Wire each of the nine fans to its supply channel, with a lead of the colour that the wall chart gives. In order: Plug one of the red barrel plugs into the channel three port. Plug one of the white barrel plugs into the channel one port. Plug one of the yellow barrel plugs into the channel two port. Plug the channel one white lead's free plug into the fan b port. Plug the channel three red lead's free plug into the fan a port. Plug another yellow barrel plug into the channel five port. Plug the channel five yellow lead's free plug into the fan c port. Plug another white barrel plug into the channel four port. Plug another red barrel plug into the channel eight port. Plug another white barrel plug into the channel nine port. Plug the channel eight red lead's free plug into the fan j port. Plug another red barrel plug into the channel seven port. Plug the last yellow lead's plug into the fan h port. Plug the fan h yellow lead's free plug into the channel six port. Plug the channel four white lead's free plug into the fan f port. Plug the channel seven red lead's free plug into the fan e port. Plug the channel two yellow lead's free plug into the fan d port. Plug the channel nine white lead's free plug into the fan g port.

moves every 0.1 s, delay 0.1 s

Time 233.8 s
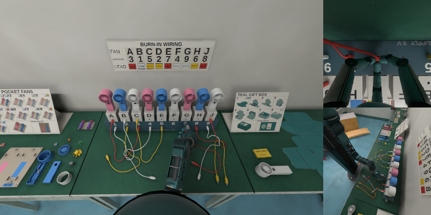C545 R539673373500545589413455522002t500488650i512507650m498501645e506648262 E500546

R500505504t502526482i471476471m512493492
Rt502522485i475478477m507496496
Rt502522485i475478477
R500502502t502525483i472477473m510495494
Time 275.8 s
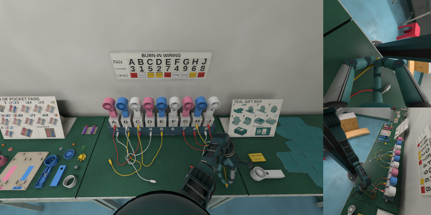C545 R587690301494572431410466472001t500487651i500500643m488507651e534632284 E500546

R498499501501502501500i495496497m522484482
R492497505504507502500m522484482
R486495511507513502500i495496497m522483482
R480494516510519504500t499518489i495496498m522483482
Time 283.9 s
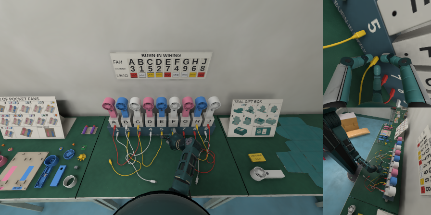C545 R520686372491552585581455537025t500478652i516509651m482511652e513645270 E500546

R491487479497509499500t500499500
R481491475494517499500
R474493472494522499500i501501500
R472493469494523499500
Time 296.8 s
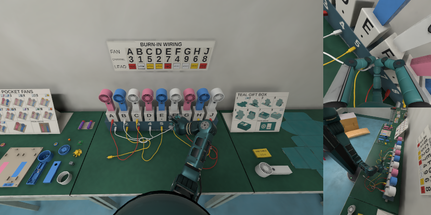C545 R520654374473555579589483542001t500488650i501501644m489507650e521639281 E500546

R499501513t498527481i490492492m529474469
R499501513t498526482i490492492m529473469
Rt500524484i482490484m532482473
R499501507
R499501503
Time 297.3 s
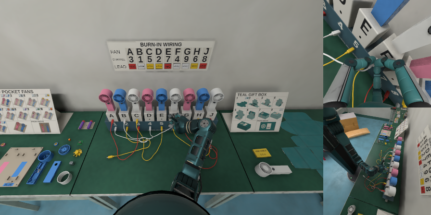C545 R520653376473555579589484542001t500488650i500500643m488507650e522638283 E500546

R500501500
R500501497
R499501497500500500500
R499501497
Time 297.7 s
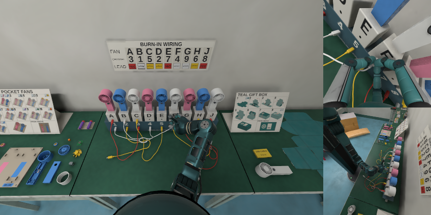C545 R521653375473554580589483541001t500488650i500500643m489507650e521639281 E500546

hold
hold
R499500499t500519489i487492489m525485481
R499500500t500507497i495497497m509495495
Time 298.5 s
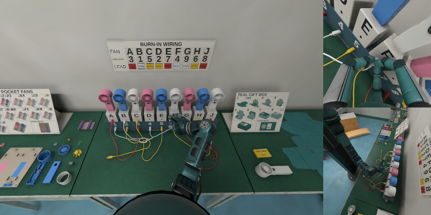C545 R520653374473555579589483542004t500485651i501500643m486508651e521639281 E500546

R505490487t500497500i504502501m498501500
R507486484t500497500m498501500
R505490489t500497501i507504504m497502501
Rt500497501i511506506m497502501
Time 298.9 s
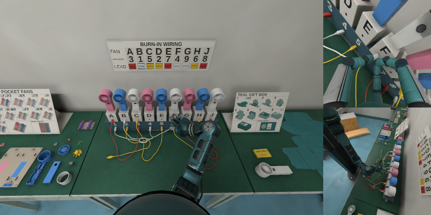C545 R523649369474555580589483541011t500482650i505503644m485509651e522640279 E500546

Rt500497501i511507506m497502501
Rt500497501i509505504
Rt500498501i506503503m498501501
hold
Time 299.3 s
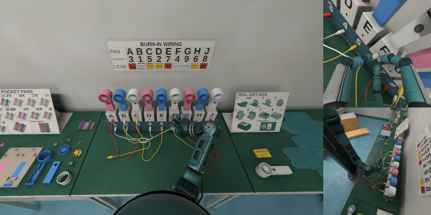C545 R523649369473555579589483541025t500478652i517510651m481511652e522640278 E500546

Ri502501501
R500499500
hold
hold
hold
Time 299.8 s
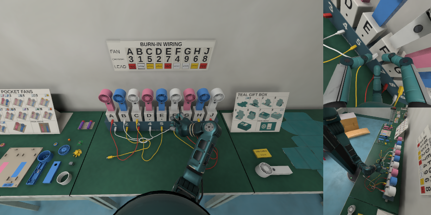C545 R523649369473555579589483542028t500478652i519511652m481511652e522640278 E500546

R500501495505498496500
R500503490510496491500
R502506485514493486500
R503507482517490483500
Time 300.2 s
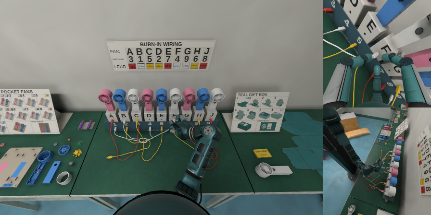C545 R523649366474549583586471543028t500478652i519511652m481511652e521641275 E500546

R504509481518488480500
R506510481517487479500
R507511482516486478500
R508511483515485478500
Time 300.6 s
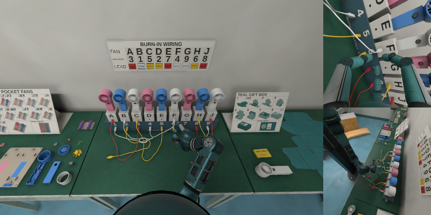C545 R525653358471535589564438545028t500478652i519511652m481511652e517645266 E500546

R508511484513484477500
R509511484511483477500
R510511484510483477500
R511510484509482477500
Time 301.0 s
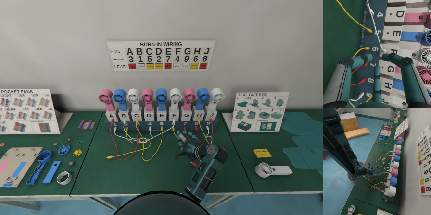C545 R528658351460529587528414542028t500478652i519511652m481511652e516647261 E500546

R511509484507481477500
R511508484506481477500
R511507483506481478500
R511507483506480478500
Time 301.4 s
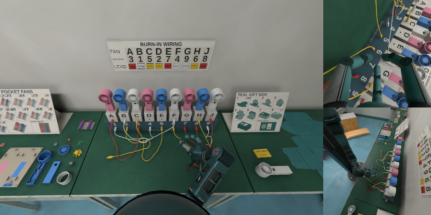C545 R533662344447536577487407534028t500478652i519511652m481511652e517647260 E500546

R512507484506480477500
R512507484505480477500
R512507483504480477500
R512506483505480477500
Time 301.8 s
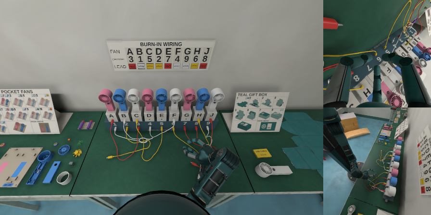C545 R538665336440549564449416517028t500478652i519511652m481511652e519646260 E500546

R512506483505480478500
R512506483504479478500
R512506484503479478500
R512506484503480477500
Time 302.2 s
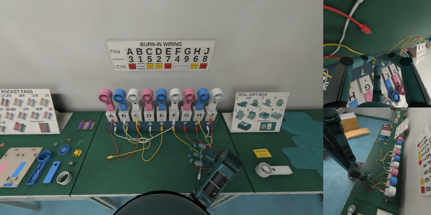C545 R543668329442565549423437492028t500478652i519511652m481511652e519647259 E500546

R512506484504481478500
R511505485503481479500
R509505488502484483500
R507503492502488487500
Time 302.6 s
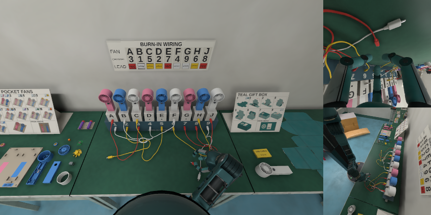C545 R549671322452580537413464466028t500478652i519511652m481511652e516648256 E500546

R503502495501494493500
R501501498500498497500
R500500500
hold
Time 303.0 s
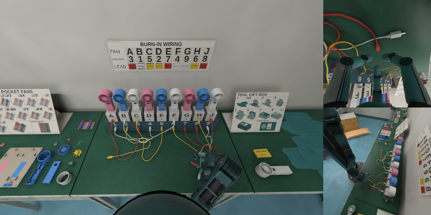C545 R550672320457584534413473458028t500478652i519511652m481511652e515648255 E500546

hold
hold
R497506502503498504500
R495513503506495509500
R495517503508493511500
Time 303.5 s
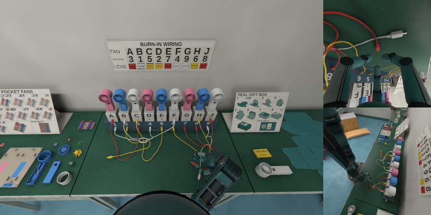C545 R549673321453581535415470456028t500478652i519511652m481511652e515648254 E500546

R496518503508493511500
R497519502506496508500
R498517502504498504500
R498512501
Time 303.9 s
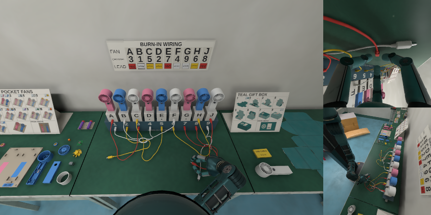C545 R547681322439570538424464446028t500478652i519511652m481511652e516648253 E500546

R499507500500500500500
R499504499
Rt500498501
Rt500500501i499499500m502499500
Rt500503501i497498500m504498500
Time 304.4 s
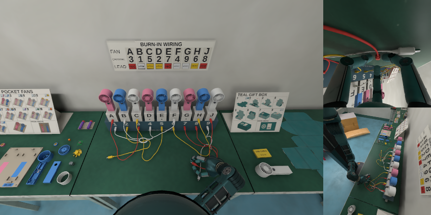C545 R547683322439569539424465445027t500479651i519511652m481511652e516648253 E500546

hold
R499503499t500503501i497498501m504498500
Rt500499501i500500501m501500500
Rt500510495i486492492m515491492
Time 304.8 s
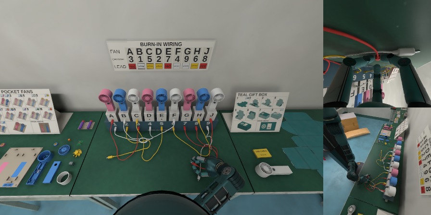C545 R547683322439569539424465445019t500483652i516509652m484509652e515648253 E500546

Rt500521488i473484481m528484481
Rt500523487i472484479m528484479
R500499500t500515492i480489487m511494493
R500495500t500520488i475485481m515492489
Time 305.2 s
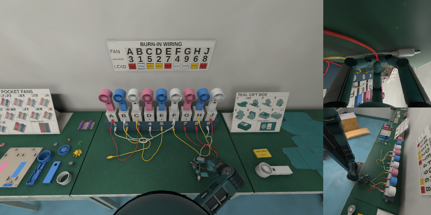C545 R547683322439569539425464445003t500487650i512507650m497502646e515648253 E500546

R500489500t500523486i471483477m517490486
R500482500t500522486i472483477m516491487
R500478500t500518490i477486483m510494493
R500485500i477486483
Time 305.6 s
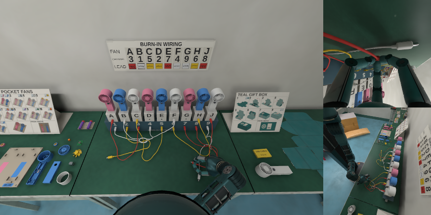C545 R547679322439569538424464445002t500488650i512507650m499501645e516648253 E500546

R500494500i477485483
Ri477485483
Ri477485483
R499499501500501501500i478485483m509495493
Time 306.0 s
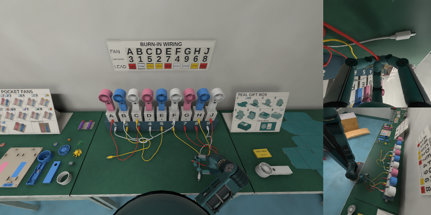C545 R547675322439569538424464445002t500487651i512507650m498501645e517648254 E500546

R492493507500505501500t501518489i478484483
R484487515501511501500i478484483
R474482523501517501500t501518489i478484483m509495494
R466479529502521502500t501518489i478484483
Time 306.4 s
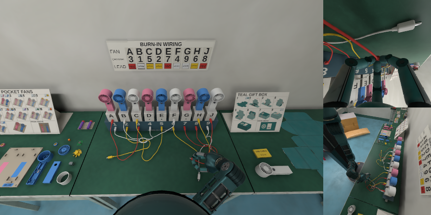C545 R544672325442569543421463451002t500487651i512507650m498501645e514648253 E500546

R463479532503522502500t501518489i478484483
R463481532504522503500t501518489i478483483
R463482532504522503500t501518489i478483483
R463483530505522503500t501518489i478483483
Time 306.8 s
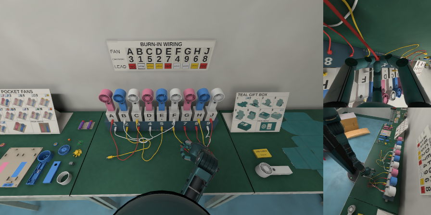C545 R529664339457565562410463477002t500487651i512507650m498501645e506650250 E500546

R464484529506521503500t501519489i478483483
R464486529507521503500t501519489i478482483
R464487531508522503500t501519488i478482482
R464490530508521503500t501519489i478482482m508495495
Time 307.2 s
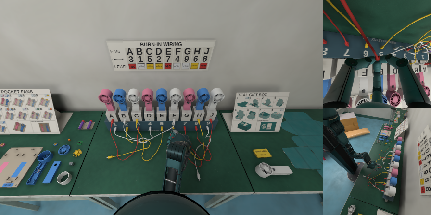C545 R514657352477558578408460503002t500488651i512507651m498501645e502650251 E500546

R470492525507517502500t501519489i478482482
R478495518506513501500t501519488i478482482
R488497510503508501500t501519488i478482481
Rt501519488i478481481m507496495
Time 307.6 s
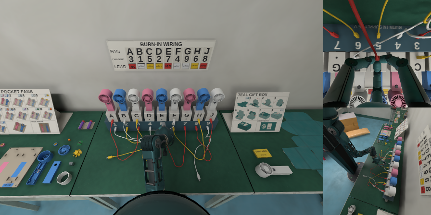C545 R502653362497549587413457522002t500488651i512507651m498501646e498649259 E500546

R500500500500500500500t501519488i478481481
Rt501519488i478481481m507496496
Rt501519488i478481481
Rt501519488i478481481
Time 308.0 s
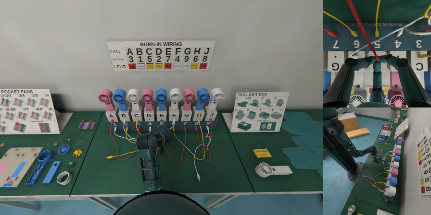C545 R501653364499549587413456524002t500488650i512507651m498501645e497648260 E500546

Rt501519488i478481481m506497496
R500500504t501520488i478481481
R500500511t501520488i478480481
R500500516501500500500t501520488i478480481m506497497
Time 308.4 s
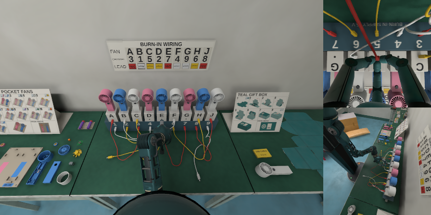C545 R501653365499549587413456524002t500488650i512507651m498501645e497648261 E500546

R500500516t501520487i478480480
R500499513t502520487i478480480m505497497
R500499509t502520487i478480480
R500501506t502520488i478480480
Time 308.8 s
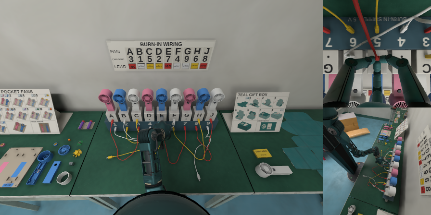C545 R501653371499548588413456523002t500488650i512507651m498501646e497647266 E500546

R500502503t502520488i478480480m505498498
R500503502t502520487i478479480m504498498
R500504502t502520487i478479480
R499503503t502523485i474478476m507496496
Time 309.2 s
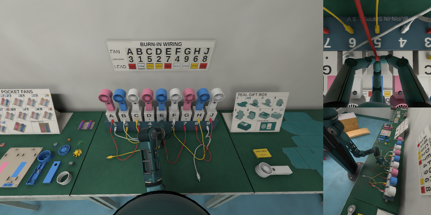C545 R501654372499548588413456523002t500488650i512507650m498501646e497647267 E500546

R499500506t502525483i471476472m511494493
R499499507t502528480i469475468m514492490
Rt502528480i469475468
Rt502528480i469475468
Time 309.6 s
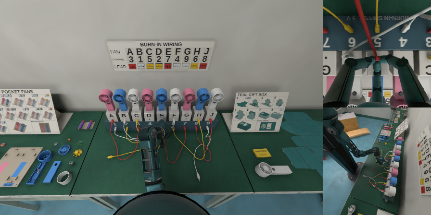C545 R501653374500548588413456524001t500488650i511507650m499501645e496646269 E500546

Rt502527481i469475468m513493491
Rt502527481i469475468
R500501506t502527480i469475467m512493491
R500500508t502527480i469475467
R499500510t502527481i470475469
R499501512t502526482i471475471m512494492
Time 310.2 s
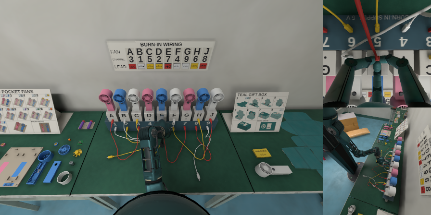C545 R501653374499548588413456524001t500488650i511507650m499501645e496646269 E500546

R500501513t502526482i471475471m511494493
Rt502526482i471475470m511494493
R500501506t500525484i468482473m520488481
R500501503
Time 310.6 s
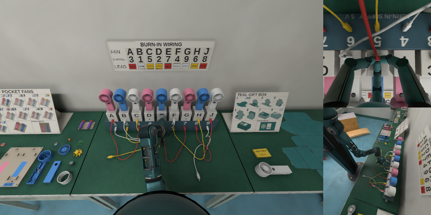C545 R501653376499549587413456524001t500488650i511507650m499501645e496646271 E500546

R500501500
R500501497
R500501496
Rt500520487i474485479m515492487
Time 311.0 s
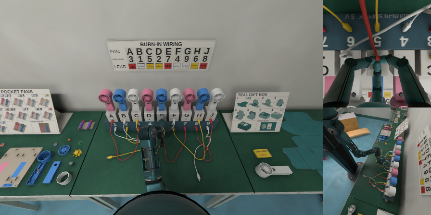C545 R501653374499548588413456523001t500488650i511507650m499500645e496646268 E500546

R500500497t500520488i474485480m514492488
Rt500523486i471483477m517490485
Rt500525483i468482473m520489482
R500500498t500514492i482490488m511494491
R500500499t500500499i499500500m499500500
Rt500499500i501500500
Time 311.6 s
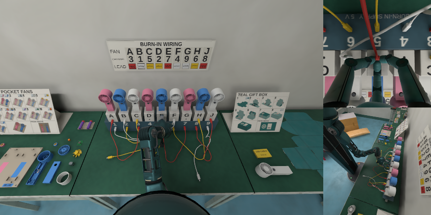C545 R501653374499548588413456523002t500487650i512507651m499500645e496646268 E500546

R500500500t500499500i501501500m498501501
R500500500t500499499i501501499m497502500
Rt500498499i502501499m497502500
Rt500494500i505503500m490506503
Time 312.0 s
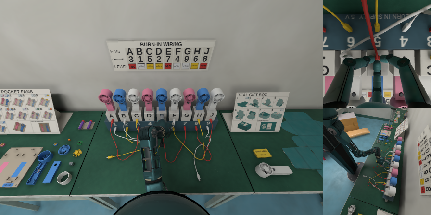C545 R501653374499548588413456523007t500485650i514508651m497502645e496646269 E500546

Rt500493502i505503501m487507506
Rt500495502m488507506
R500499498i502501501m492505504
R500497495m495503502
